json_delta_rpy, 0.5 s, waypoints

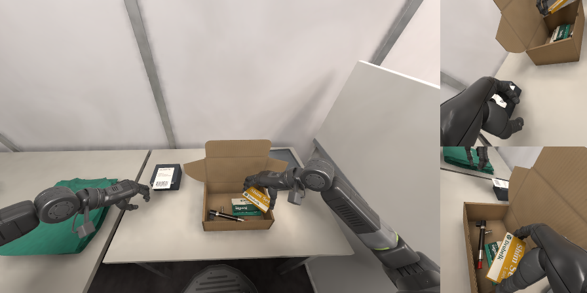R 339 -168 140, -10 16 -98, 71 71 4, 95, tips 15 -7 124, 24 103 125, 7 103 125, -10 43 56, -22 42 51. L 360 268 122, 12 -13 -98, -67 72 -17, 26, tips 15 -26 124, 24 -67 125, 6 -67 125, -10 -40 66, -22 -39 59. Base. Camera 78 -6 644, 73 -6 -68, -8 -100 0

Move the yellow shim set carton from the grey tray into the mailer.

{"right": {"position": {"x": 13.7, "y": 21.0, "z": -4.0}, "rotation": {"roll": -1.6, "pitch": -0.9, "yaw": 0.5}, "grip": 0.85, "thumb": {"thumb_x": 0.6, "thumb_y": 14.2, "thumb_z": 2.5}, "index": {"index_x": -1.0, "index_y": -7.6, "index_z": 1.9}, "middle": {"middle_x": -0.1, "middle_y": -6.2, "middle_z": 0.7}, "ring": {"ring_x": -0.2, "ring_y": 0.3, "ring_z": -0.2}, "little": {"little_x": 0.4, "little_y": 0.0, "little_z": -0.1}}, "left": {"position": {"x": 0.5, "y": -0.4, "z": -0.2}, "rotation": {"roll": -0.1, "pitch": 0.0, "yaw": 0.0}, "thumb": {"thumb_x": 0.5, "thumb_y": -0.4, "thumb_z": -0.2}, "index": {"index_x": 0.1, "index_y": -0.2, "index_z": 0.1}, "middle": {"middle_x": 0.0, "middle_y": -0.2, "middle_z": 0.1}, "ring": {"ring_x": -0.1, "ring_y": -0.3, "ring_z": -0.1}, "little": {"little_x": 0.3, "little_y": 0.0, "little_z": 0.0}}, "base": {"forward": -0.7, "left": -0.2, "turn_left": 0.0}}
